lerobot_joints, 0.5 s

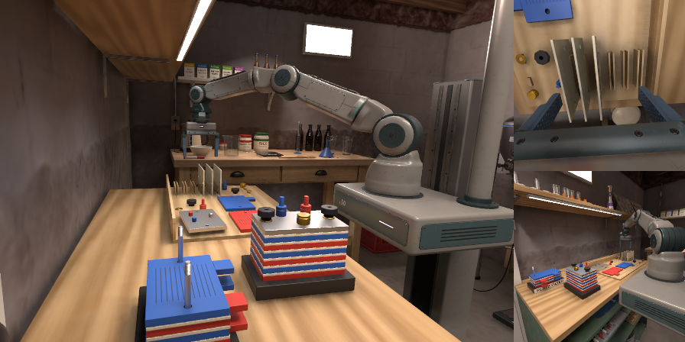R joints 52 62 16 42 -14 77 -133, 538 -513 1022, 0 0 -100, 100 2 0, 110. Torso joints 590. Base. Camera 679 757 1180, -28 -95 -17, -96 27 4
{"j1.pos": 52.5, "j2.pos": 61.9, "j3.pos": 15.9, "j4.pos": 42.1, "j5.pos": -14.3, "j6.pos": 77.3, "j7.pos": -132.6, "grip.pos": 100, "t1.pos": 589.8, "forward.pos": 0.0, "left.pos": 0.0, "turn_left.pos": 0.0}

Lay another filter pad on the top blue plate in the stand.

{"j1.pos": 52.1, "j2.pos": 59.7, "j3.pos": 14.4, "j4.pos": 47.1, "j5.pos": -16.1, "j6.pos": 71.6, "j7.pos": -131.2, "grip.pos": 64, "t1.pos": 589.9, "forward.pos": 0.2, "left.pos": 0.0, "turn_left.pos": 0.0}
